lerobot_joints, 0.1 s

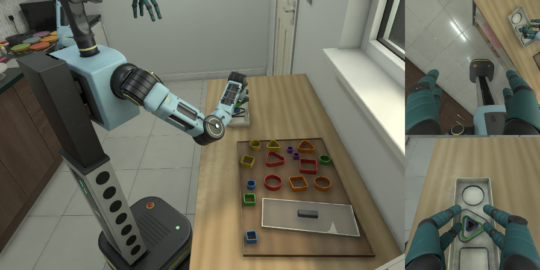R joints 29 32 -25 88 53 -65 70, 610 -192 74, 49 41 -77, 63 -78 0, 36, tips 19 -27 131, 19 26 131, -19 27 131, -19 -26 131. L joints 155 26 -129 80 -36 101 -52, 438 169 477, 0 0 -100, 0 -100 0, 112, tips 19 66 131, 19 -66 131, -19 -66 131, -19 66 131. Torso joints 685. Base. Camera -335 -932 775, 54 59 -60, 68 -73 -10
{"right_j1.pos": 29.4, "right_j2.pos": 31.7, "right_j3.pos": -24.9, "right_j4.pos": 88.1, "right_j5.pos": 52.8, "right_j6.pos": -65.5, "right_j7.pos": 70.0, "right_grip.pos": 33, "right_thumb_x.pos": 18.6, "right_thumb_y.pos": -26.7, "right_thumb_z.pos": 131.2, "right_index_x.pos": 18.6, "right_index_y.pos": 26.0, "right_index_z.pos": 131.4, "right_middle_x.pos": -18.6, "right_middle_y.pos": 26.9, "right_middle_z.pos": 131.4, "right_ring_x.pos": -18.6, "right_ring_y.pos": -26.1, "right_ring_z.pos": 131.1, "left_j1.pos": 155.2, "left_j2.pos": 26.3, "left_j3.pos": -128.8, "left_j4.pos": 79.9, "left_j5.pos": -36.2, "left_j6.pos": 101.0, "left_j7.pos": -51.5, "left_grip.pos": 100, "left_thumb_x.pos": 18.6, "left_thumb_y.pos": 66.1, "left_thumb_z.pos": 131.0, "left_index_x.pos": 18.6, "left_index_y.pos": -66.1, "left_index_z.pos": 131.0, "left_middle_x.pos": -18.6, "left_middle_y.pos": -66.1, "left_middle_z.pos": 131.0, "left_ring_x.pos": -18.6, "left_ring_y.pos": 66.1, "left_ring_z.pos": 131.0, "t1.pos": 685.3, "forward.pos": 0.0, "left.pos": 0.0, "turn_left.pos": 0.0}

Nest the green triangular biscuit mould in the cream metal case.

{"right_j1.pos": 29.5, "right_j2.pos": 30.4, "right_j3.pos": -25.7, "right_j4.pos": 86.2, "right_j5.pos": 51.8, "right_j6.pos": -63.8, "right_j7.pos": 69.3, "right_grip.pos": 33, "right_thumb_x.pos": 18.6, "right_thumb_y.pos": -26.5, "right_thumb_z.pos": 131.2, "right_index_x.pos": 18.6, "right_index_y.pos": 25.9, "right_index_z.pos": 131.4, "right_middle_x.pos": -18.6, "right_middle_y.pos": 22.9, "right_middle_z.pos": 130.4, "right_ring_x.pos": -18.6, "right_ring_y.pos": -22.7, "right_ring_z.pos": 130.4, "left_j1.pos": 155.2, "left_j2.pos": 26.3, "left_j3.pos": -128.8, "left_j4.pos": 79.9, "left_j5.pos": -36.2, "left_j6.pos": 101.1, "left_j7.pos": -51.5, "left_grip.pos": 100, "left_thumb_x.pos": 18.6, "left_thumb_y.pos": 66.1, "left_thumb_z.pos": 131.0, "left_index_x.pos": 18.6, "left_index_y.pos": -66.1, "left_index_z.pos": 131.0, "left_middle_x.pos": -18.6, "left_middle_y.pos": -66.1, "left_middle_z.pos": 131.0, "left_ring_x.pos": -18.6, "left_ring_y.pos": 66.1, "left_ring_z.pos": 131.0, "t1.pos": 685.3, "forward.pos": 0.0, "left.pos": 0.0, "turn_left.pos": 0.0}
